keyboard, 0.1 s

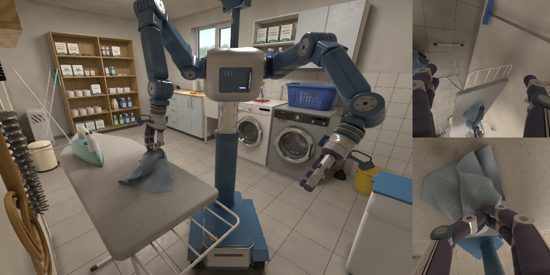R -209 300 692, -20 98 -2, -72 -13 68, 0, tips 0 -1 141, 12 10 147, -12 12 147. L 267 285 421, -57 79 -20, -44 -50 -75, 126, tips 0 75 145, 12 -74 147, -12 -74 147. Camera 1296, 0 34 94, 100 0 0

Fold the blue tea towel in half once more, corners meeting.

R> d2 f1 s5 i1 q4
